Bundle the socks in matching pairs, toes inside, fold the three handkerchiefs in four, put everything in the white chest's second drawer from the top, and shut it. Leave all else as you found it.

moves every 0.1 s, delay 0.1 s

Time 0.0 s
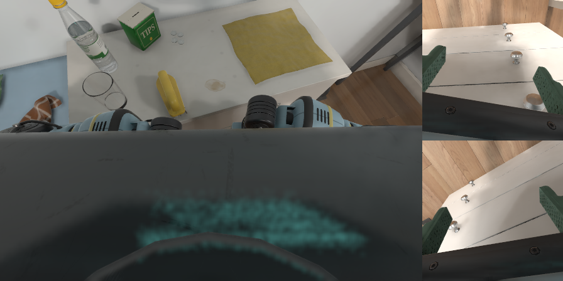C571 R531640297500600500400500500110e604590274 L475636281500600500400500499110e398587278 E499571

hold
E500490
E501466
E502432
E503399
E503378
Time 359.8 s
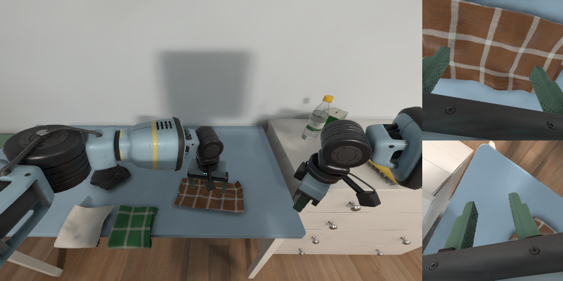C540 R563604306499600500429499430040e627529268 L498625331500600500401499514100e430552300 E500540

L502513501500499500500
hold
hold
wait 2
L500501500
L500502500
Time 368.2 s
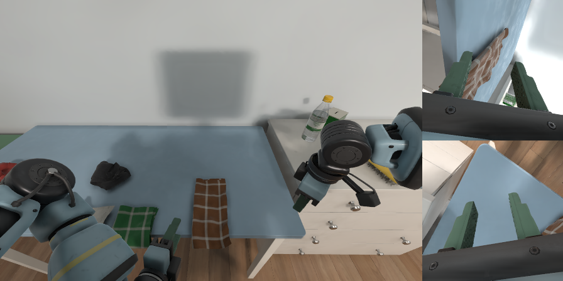C540 R563604306499600500429499430040e627529268 L476622297520535592507406534050e414569294 E500540

L498515485513511496500e474532476
L501519490508507498500e478530476
L505522496e488525481
L515516500e500521487
L524506501e506519490
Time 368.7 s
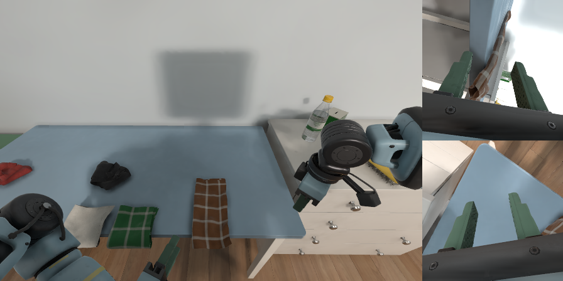C540 R563604306499600500429499430040e627529268 L476631291535517592507402516050e405585283 E500540

L528501501e510518492
L528500501e511518492
L528499501e511518492
L528500501e512518491
L528500501e513518490
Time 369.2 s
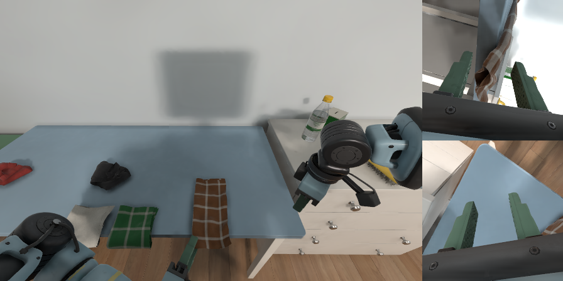C540 R563604306499600500429499430040e627529268 L490633292534518592507402516050e409595278 E500540

L525500501e512516490
L516500500e508510494
hold
hold
hold
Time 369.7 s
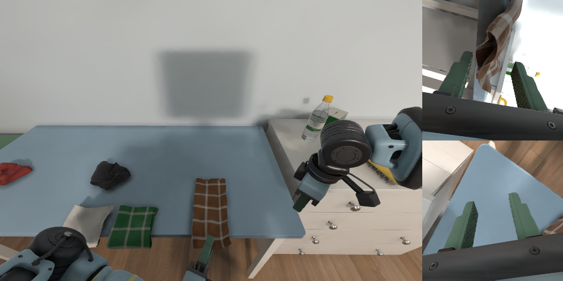C540 R563604306499600500429499430040e627529268 L500633292534518592507402516050e415602274 E500540

hold
L501500503500500499496e498501498
L501501505500500499492e496503496
L501501506
L501500506
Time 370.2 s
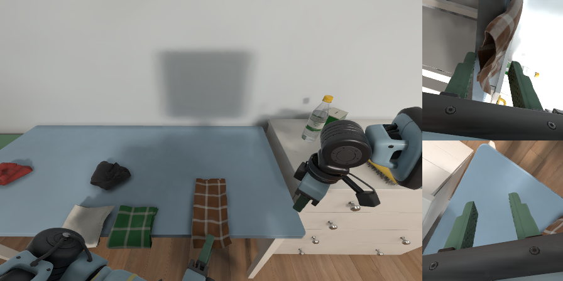C540 R563604306499600500429499430040e627529268 L500633293535517592506402516042e414602274 E500540

L501500504
hold
hold
L500500499500500500460
L500500500500500500460
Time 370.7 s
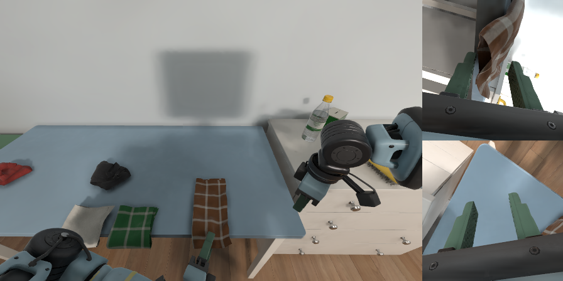C540 R563604306499600500429499430040e627529268 L501633295535517592506402516042e414602274 E500540

L500500500500500500460
L500500500500500500472
hold
hold
hold
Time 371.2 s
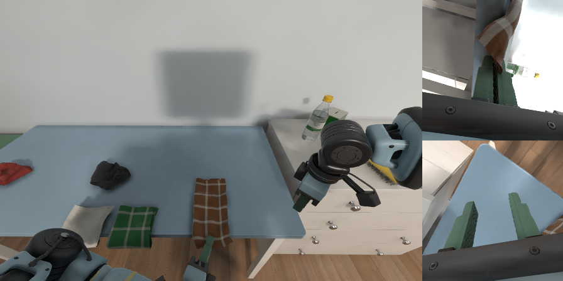C540 R563604306499600500429499430040e627529268 L501633295535517592506401516002e414602274 E500540

hold
L500501500500500500500
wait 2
L500493502495500500500
L500486504491500500500
L500481505489500500500
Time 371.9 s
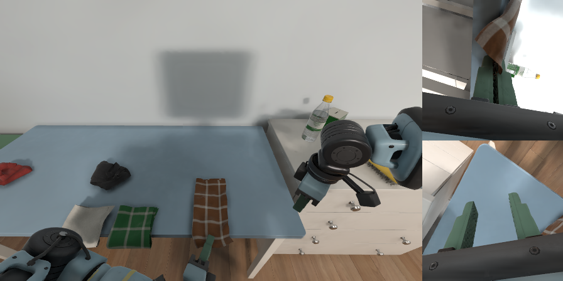C540 R563604306499600500429499430040e627529268 L501631295535521591506402520002e413601274 E500540

L500482505489500500500
L500485505489500500500
L500488506490500500500e496487509
L500490507490500500500
L500491508489500500500
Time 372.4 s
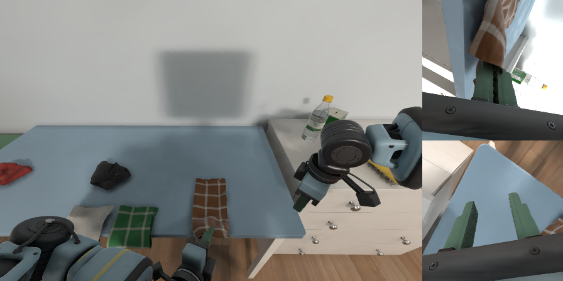C540 R563604306499600500429499430040e627529268 L501623298535538585506408539002e410595278 E500540

L499492508489500500500
L499491508489500500500
L500492508489500500500
L500492509490500500500
L500494510490500500500
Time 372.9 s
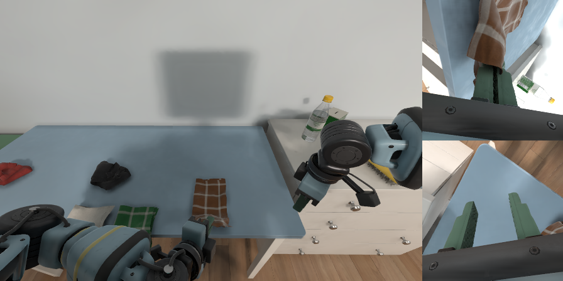C540 R563604306499600500429499430040e627529268 L501619303535555576506418557002e407589282 E500540

L500494510489500500500
L500494510489500500500
L500494510489500500500
L500495510489500500500
L499495511490500500500
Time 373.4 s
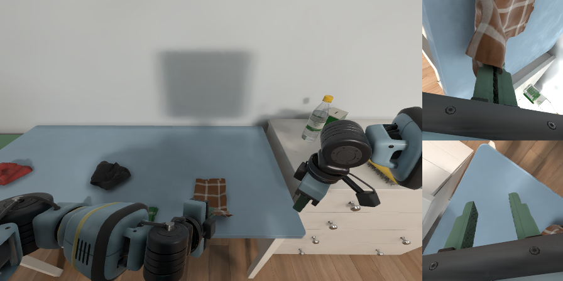C540 R563604306499600500429499430040e627529268 L501616308535569563506431572002e405583285 E500540

L500496511490500500500
L500496512489500500500
L500496512489500500500
L499497512490500500500e500487506
L500498511490500500500
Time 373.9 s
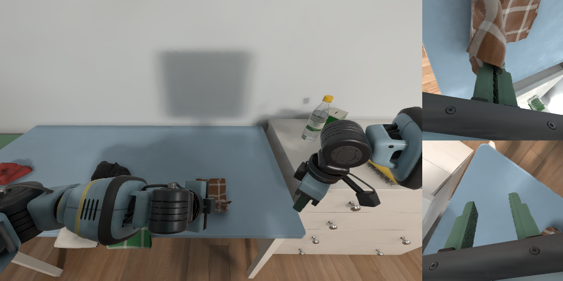C540 R563604306499600500429499430040e627529268 L501613314535580549506446584002e404577287 E500540

L500498511489500500500
L500498511489500500500
L500498512490500500500
L500499512490500500500
L500500512489500500500
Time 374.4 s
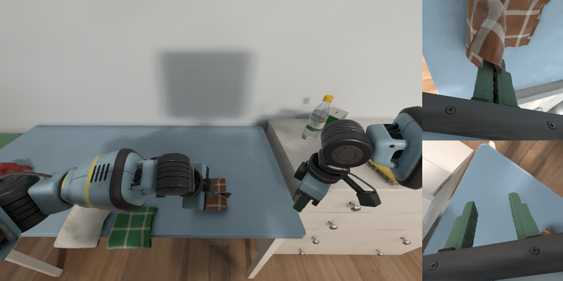C540 R563604306499600500429499430040e627529268 L501612320535588533506463593002e405572290 E500540

L500501511489500500500
L500501511490499500500
L499502511490499500500
L499503511490500500500
L500503511490500500500
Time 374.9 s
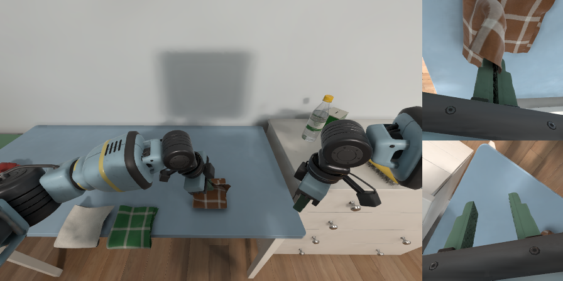C540 R563604306499600500429499430040e627529268 L500613326535593515506482598002e409570292 E500540

L500504510489500500500
L500504510489500500500
L500504510490500500500
L500504509490500500500
L499506508490500501500
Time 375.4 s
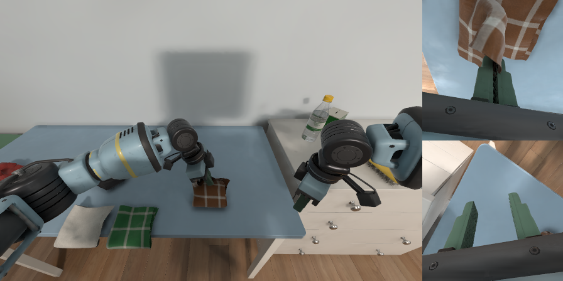C540 R563604306499600500429499430040e627529268 L500615332535594496506501600002e415570294 E500540

L500506509490500500500
L500507509490500500500
L500510510490500500500
L500514512491500500500
L500517510
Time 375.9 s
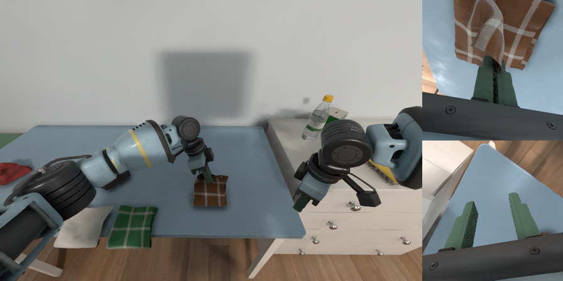C540 R563604306499600500429499430040e627529268 L500619337535591479506520598002e424570296 E500540

L500517506
L499517504500500501500
L499515504
L500510503
hold
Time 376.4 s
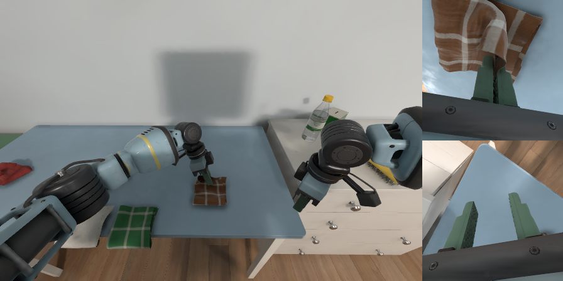C540 R563604306499600500429499430040e627529268 L500628340534591476506523597002e430573295 E500540

hold
hold
L500500502501499502510
L500500505503499504518
L500499506505499506500
L500499506505499506510e505490504
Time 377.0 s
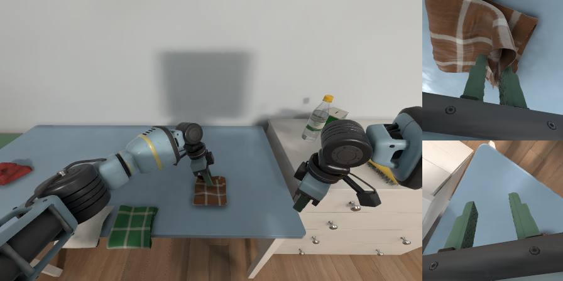C540 R563604306499600500429499430040e627529268 L500628341532592478505521598020e431573296 E500540

L500500505505500506500
L500500506504500506509
L500500506504499506500
L500499506505499506500
L501500507505499505500
